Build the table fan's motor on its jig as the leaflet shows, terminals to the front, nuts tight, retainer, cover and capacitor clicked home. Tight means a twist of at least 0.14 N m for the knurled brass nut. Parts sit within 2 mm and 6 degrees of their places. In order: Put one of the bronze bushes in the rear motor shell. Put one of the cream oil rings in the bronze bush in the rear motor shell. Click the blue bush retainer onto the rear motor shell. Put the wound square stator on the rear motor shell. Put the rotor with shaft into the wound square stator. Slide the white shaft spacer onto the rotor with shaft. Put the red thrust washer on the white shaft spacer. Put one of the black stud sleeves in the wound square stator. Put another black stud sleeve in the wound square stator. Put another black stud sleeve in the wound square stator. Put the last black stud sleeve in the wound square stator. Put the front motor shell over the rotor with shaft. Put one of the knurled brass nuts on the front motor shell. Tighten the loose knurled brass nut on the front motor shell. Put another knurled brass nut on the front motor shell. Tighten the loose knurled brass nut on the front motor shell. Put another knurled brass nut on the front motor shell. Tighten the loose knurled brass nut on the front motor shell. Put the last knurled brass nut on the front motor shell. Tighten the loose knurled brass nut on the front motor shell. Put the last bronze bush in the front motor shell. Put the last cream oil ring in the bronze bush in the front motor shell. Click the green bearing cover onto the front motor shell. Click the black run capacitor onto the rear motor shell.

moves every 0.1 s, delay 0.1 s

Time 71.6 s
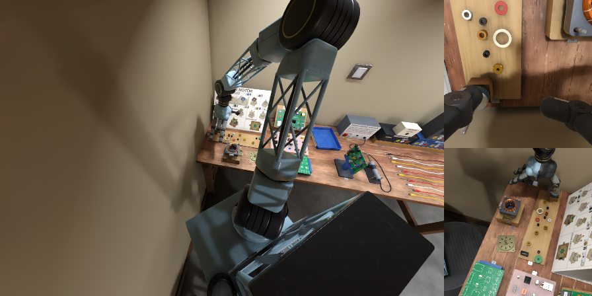C553 R497672423491600499474497403059t500450675i530624657m500532661r470623659e549525351

R488500520501501502500t500511485m500494499
R489501520t500510490m500495500
R490501520500501502500t500508495
R489500519t500507499
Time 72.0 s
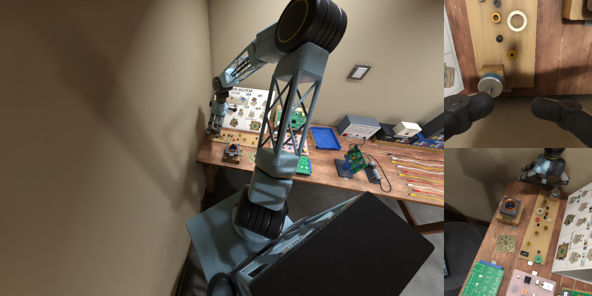C553 R492672431488599500473497404035t500465659i530624657m500523660r470623659e548529357

R489500519501501502500t500506500
R488501520t500505501
R490504518500501502500t500506500
R493509514t500505500
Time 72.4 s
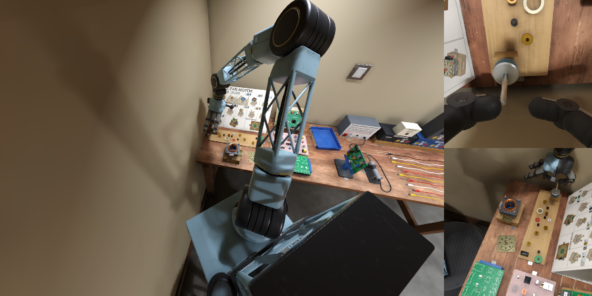C553 R487672439486599500472496404026t500472658i530624657m500521660r470623659e548533363

R496510508t500501499m500497499
R498505503t500503498i500497502m500492496r500499501
Rt500502500i500500499m500501500r500502498
Ri500502498m500503501
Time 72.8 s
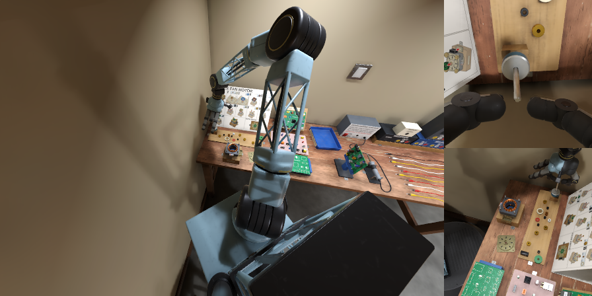C553 R485675443485599500471495404019t500476657i530623658m500518659r470622659e547537367

hold
Ri500505496r500503497
Ri500505496
Ri500503497
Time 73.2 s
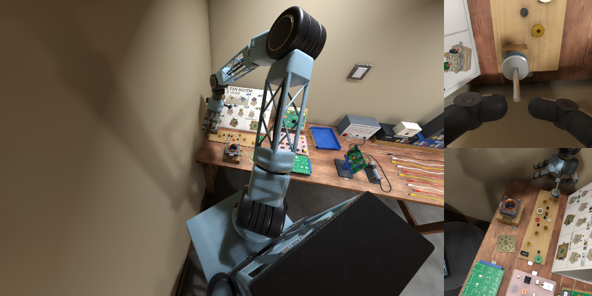C553 R485675443485599500471496404020t500477658i530622659m500520660r470622659e547537367

Ri500501499
Ri500502498
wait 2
R500513500
R500526500
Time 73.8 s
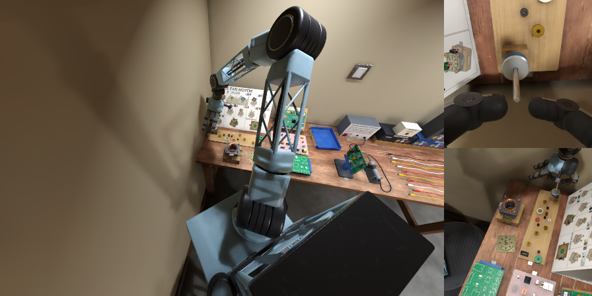C553 R485675443485599500471496404020t500477658i530623659m500521660r470622659e547537367

R500529500
R499521500r500504496
R500511499
R500504500
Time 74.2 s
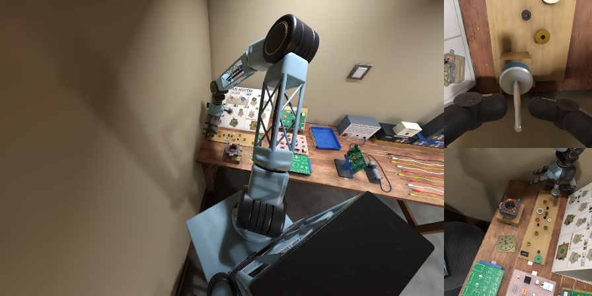C553 R485685443485599500471495404020t500477658i530623658m500521660r470622659e546542372

hold
hold
Rt500503500i500502498m500497500r500502498
R500500500t500505500m500495500
hold
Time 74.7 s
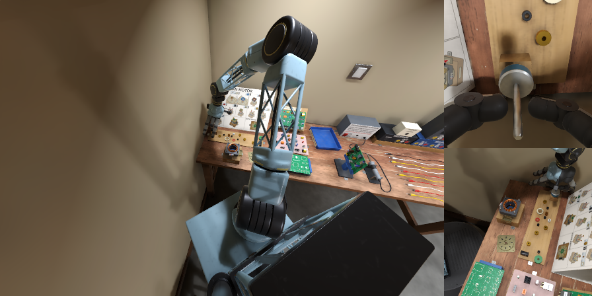C553 R485686443485599500471496404018t500479658i530623659m500519660r470622660e546542372

Rt500504500i500502498m500495500r500503497
Rt500503500m500495500
Rt500503500m500495500
Rt500504500m500495500
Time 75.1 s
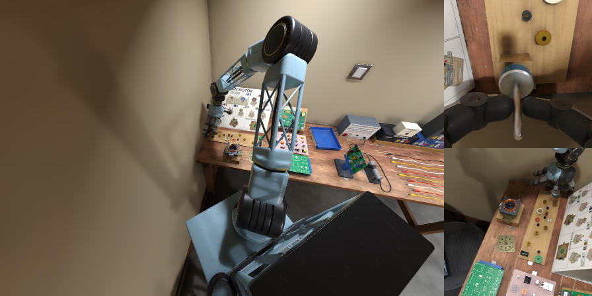C553 R485686443485599500471496404007t500483658i530622659m500513660r470621661e546542372

Rt500499500m500499500
Rt500503497i500501499m500494496r500502498
Rt500506495i500497502m500488492r500499501
Rt500510494i500494505m500484490r500495504
Rt500509495i500492506r500493505
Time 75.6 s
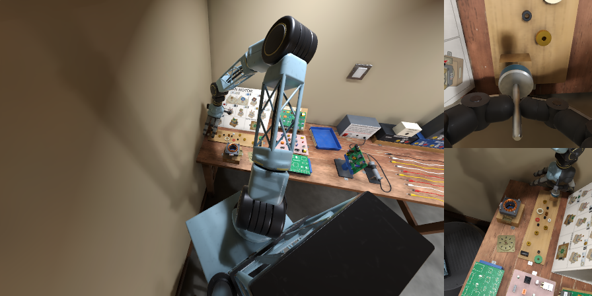C553 R485687443485599500471496404003t500484657i530618663m500511659r470619662e546542372

R501491498t500510495i500494504m500485492r500492506
R503475494i500496503r500492505
R509466484501503500500i500499501r500492505
R516467472500507500500m500485491
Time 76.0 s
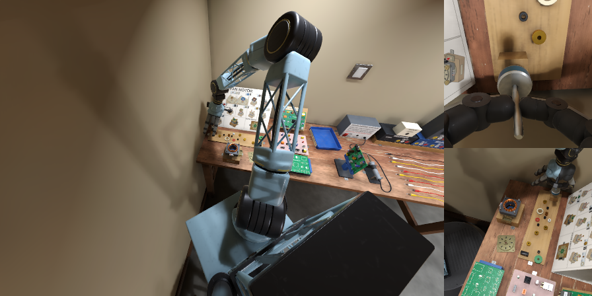C553 R486680441485599500471496404002t500485657i530607671m500510660r470609669e547540370

R521473463500509500500r500493504
R523476460500510500500
R524477458499510500500r500495503
R524477458499510500500i500499500r500496502
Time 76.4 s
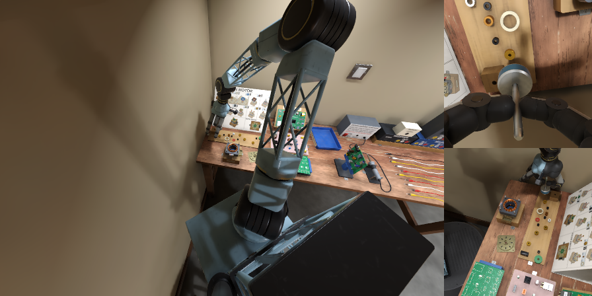C553 R494670426485599504458497409002t500485657i530608670m500510660r470602673e549526353

R524476458499509500500
R524476458499509500500
R524476458499509500500i500495503r500498501
R523477459499509500500i500493504
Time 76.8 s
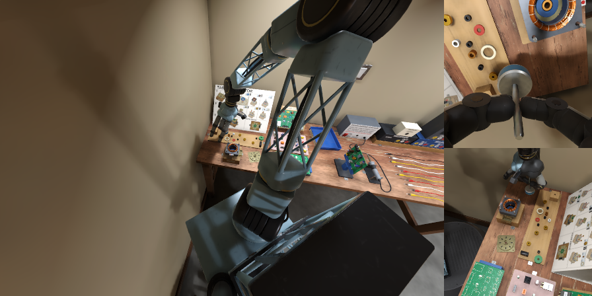C553 R505660409486599505446497416002t500485657i530607670m500510660r470598675e549513331

R523483460499509500500
R522495461499509500500
R518511469499507500500
R510529483499504500500i500498501r500499500
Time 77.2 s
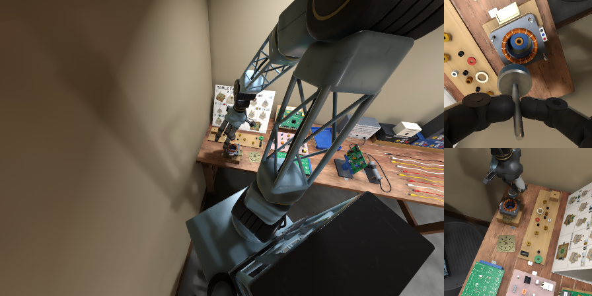C553 R514656392486599507435497424002t500485657i530600674m500510660r470597676e542505310

R503537495
R501533501
R500520500i500498501m500484490r500498500
R500508499
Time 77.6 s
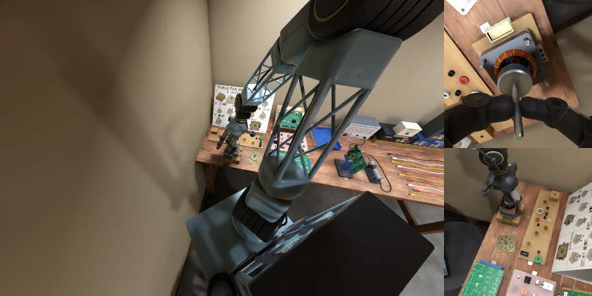C553 R515669389486599507434496425002t500485657i530599675m500510660r470596676e547508318

R500501500
hold
hold
hold
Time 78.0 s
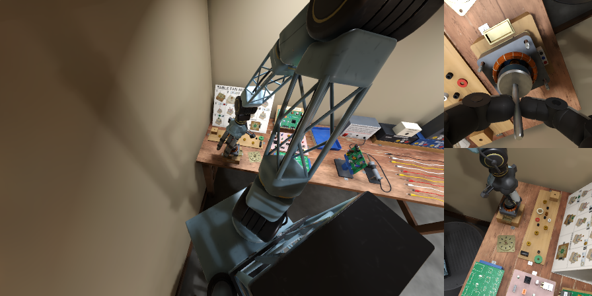C553 R515671389486599507434496425002t500485657i530598675m500510660r470594676e548509320

hold
R500501500499500501500
R500504501498500502500
R501505501
R500505500499500501500
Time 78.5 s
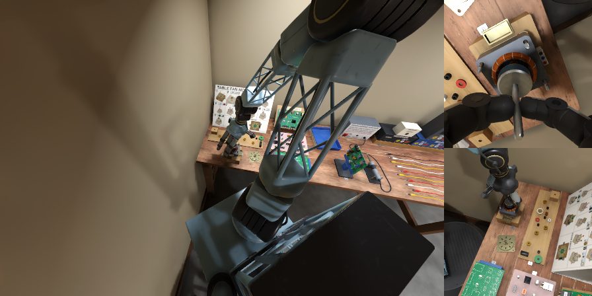C553 R515671389485599505434494425002t500485657i530598675m500510660r470594676e550510322

R499504499
R500505500
R500505500
R500505499
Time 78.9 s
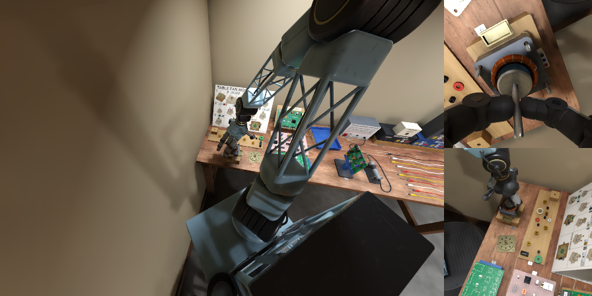C553 R515674389484599505434493425002t500485657i530598675m500510660r470594676e551511324

R500504500
R500504500
R500504500
R500505500
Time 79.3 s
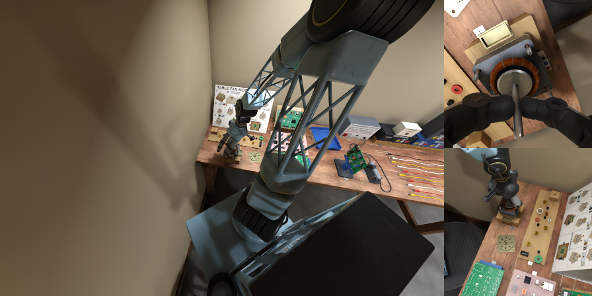C553 R515676389484599504434493425002t500485657i530598675m500510660r470594676e552512327

R500505500
R500504500
R500504500
R500504500
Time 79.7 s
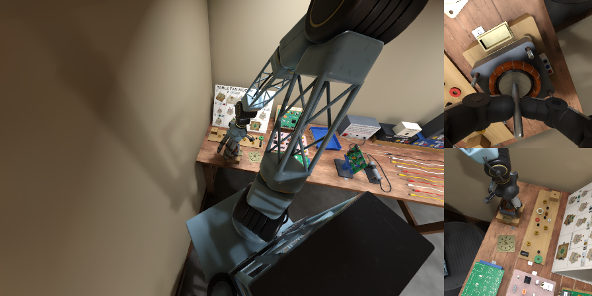C553 R515679389484599504434493425002t500485657i530598675m500510660r470594676e552513329

R500504500
hold
hold
hold
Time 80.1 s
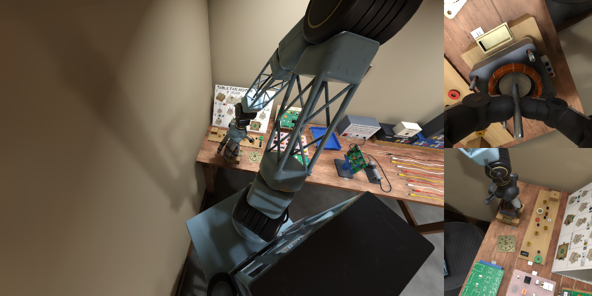C553 R515680389484599505434493425002t500485657i530598675m500510659r470594676e552514331

Rt500506497m500488493
Rt500502499m500496498
Rt500499500m500500501
R500500500m500501500
Rt500499500
Rm500501499
Rt500497499i500502499m500503499r500502499
Rt500492500i500511494m500509499r500513494
Rt500491500i500516490m500509500r500517491
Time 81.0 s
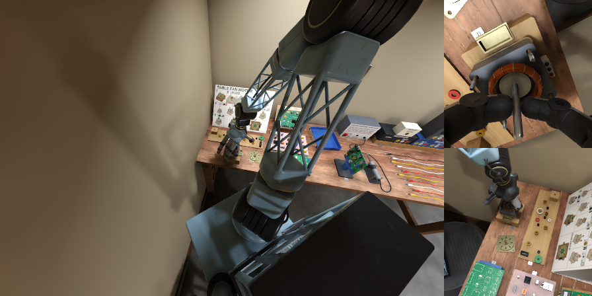C553 R515680389484599505434493425009t500482657i530599675m500514659r470595676e552514331

Rt500495501i500515490m500506501r500520488
Rt500499501i500513490m500502501r500518488
Rt500502500i500512491
R500496500i500509493r500508494
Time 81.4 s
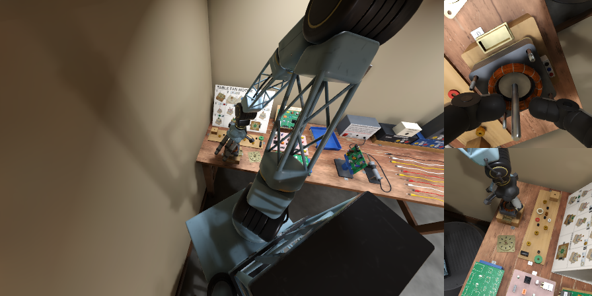C553 R515680389484599505434493425022t500476658i530617663m500521660r470619662e552514331

R500482500t500501500i500506495r500503497
R500466501
R501455503i500502498r500503498
R501457510499501499500i500503497r500505496
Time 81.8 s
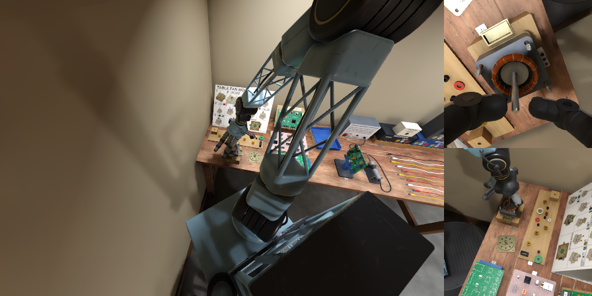C553 R515671390484599505434493425021t500477658i530622659m500521660r470621660e551511324

R503477526497503499500r500503497
R504499541496505498500
R506515550496505498500
R505520549497505497500
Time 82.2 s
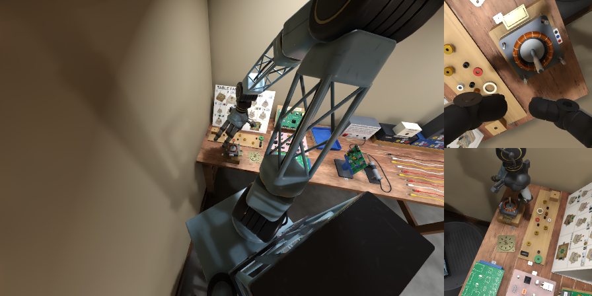C553 R517663402487599502430492429021t500477658i530622659m500521660r470625657e550510322

R504522547497505497500i500504496
R505523547497505497500
R505523547497505497500
R504524545497505497500
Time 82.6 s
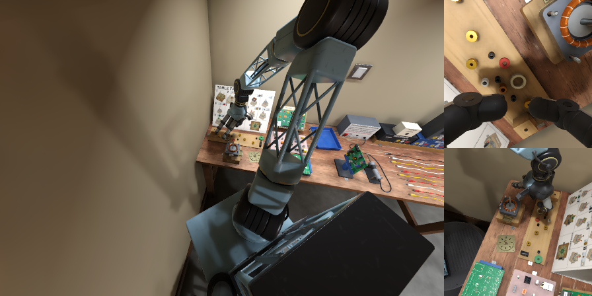C553 R519672422490599497425490435021t500477658i530622659m500521660r470625657e554521344

R504531539498504497500
R503539530499503498500
R501543517
R500542507
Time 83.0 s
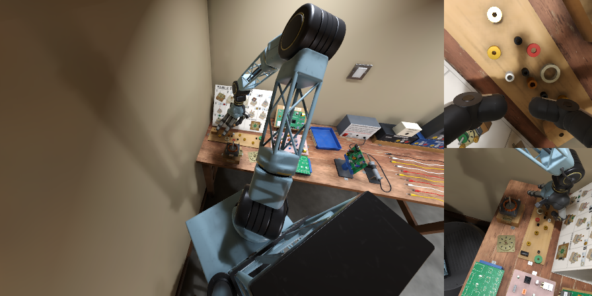C553 R521686437493600493421490439021t500477658i530622659m500521660r470625657e554535362

R500534500
R500524499
R500512499
hold
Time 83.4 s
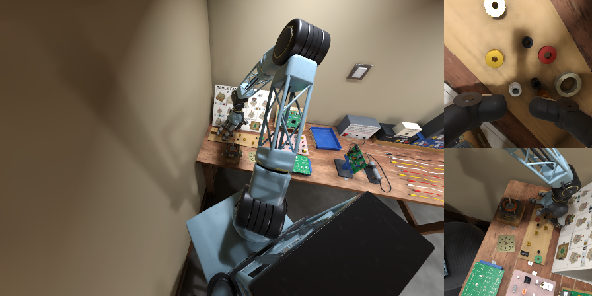C553 R521699437493600494421491439021t500477658i530622659m500521660r470625657e554543371

hold
R500500500
R500502500t500502500i500503498m500498500
R500507500t500501499i500502498m500497499
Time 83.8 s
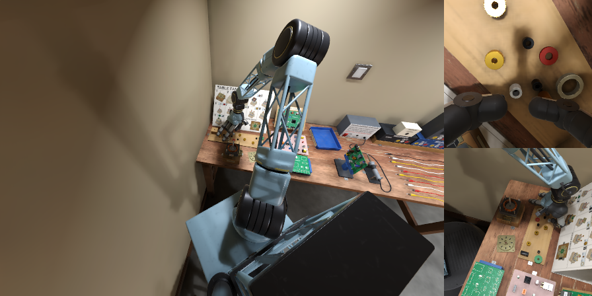C553 R521700437493600494421491439021t500477658i530622659m500521660r470625657e554543371

R500511499t500505498i500499501m500492496r500495504
R500512499t500499500i500501499m500499500r500501500
R500509500t500503499i500498502m500495498r500498502
Rt500500501i500501499m500502502r500503498
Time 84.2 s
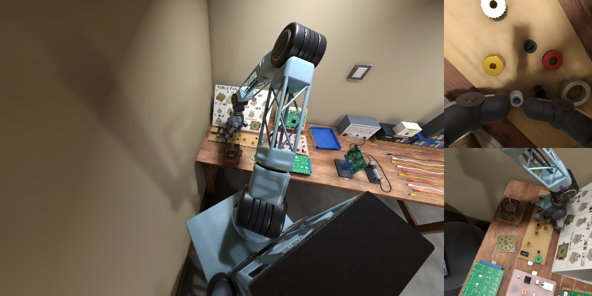C553 R521704437493600494421491439014t500479657i530623658m500516658r470623658e554545373

Rt500502500i500501499m500497500r500500501
Rt500500501i500503497m500503502r500501499
hold
Rt500502501m500499501
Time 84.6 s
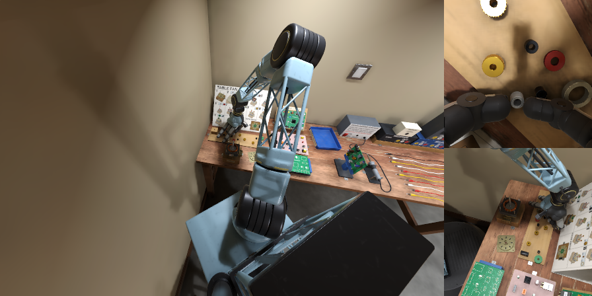C553 R521704437493600494421491439013t500480658i530622659m500516659r470623659e554546374

Rt500505500m500495500
Rm500495500
Rt500505500m500495500
Rt500500499m500499499
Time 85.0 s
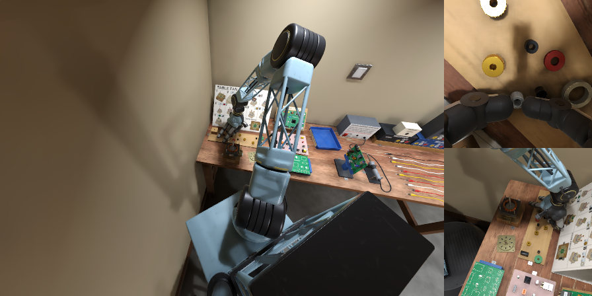C553 R521704437493600494421491439007t500483658i530622659m500514661r470621660e554546374

Rt500501499i500501499m500495497r500501499
R500498498t500501498i500496503m500494496r500497503
R499486492500502500500t500503498i500494505r500494505
R498474484500505500500i500494505r500494505
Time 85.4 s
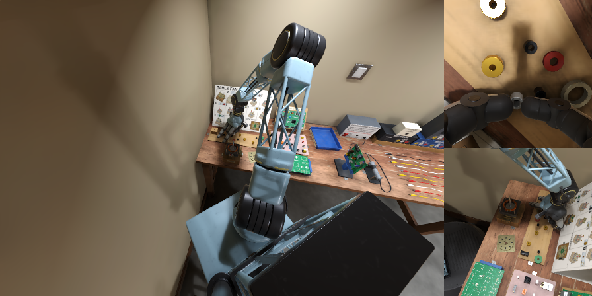C553 R521704437493600494421491439007t500483658i530618663m500513660r470619662e554546374

R497467473500509500500i500496503m500495498r500494504
R496467464500511500500r500495503
R496466460500512500500i500498501r500497502
R496466459499513500500i500499501r500494504
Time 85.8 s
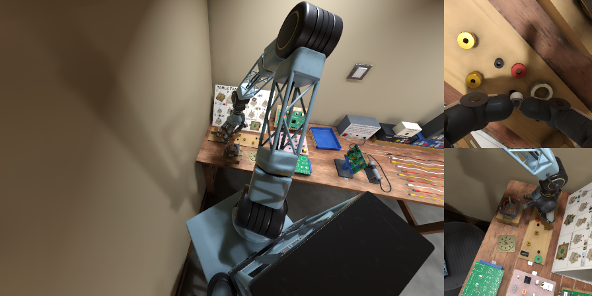C553 R519690425492600496414491450007t500483658i530612668m500513660r470611667e551534362

R496466460499513500500i500498502r500493504
R496467460499512500500i500496502r500495503
R496466459499512500500i500499500r500496502
R496467460499512501500r500496502
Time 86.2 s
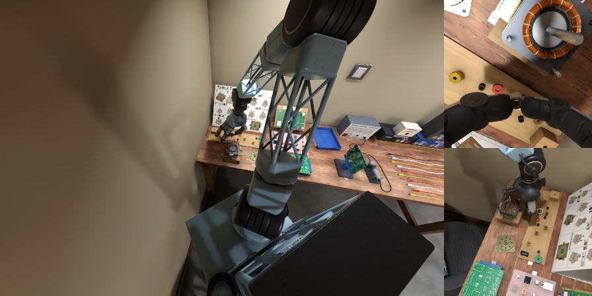C553 R518676408492600498406492467007t500483658i530607671m500513660r470605671e547519343

R496469463499512501500
R496472467499511500500r500496502
R497481475499508500500
R498489483499505500500
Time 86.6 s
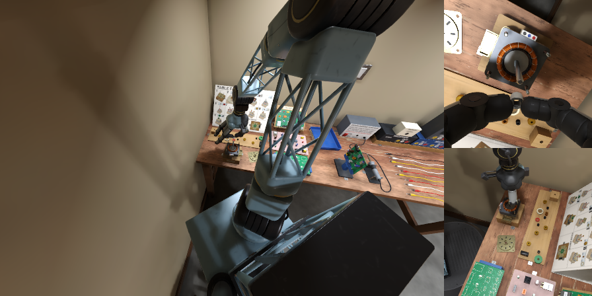C553 R516664393492600499402492483007t500483658i530605672m500513660r470601673e540508322

R500496492
hold
R500500500499500500500
hold
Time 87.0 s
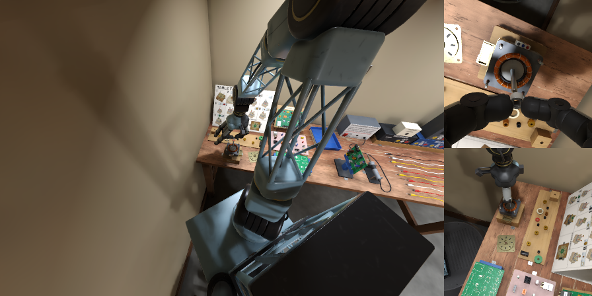C553 R516662390492600499401492486007t500483658i530605672m500513660r470600674e538506316

hold
R500502501
R500505501
R500506501
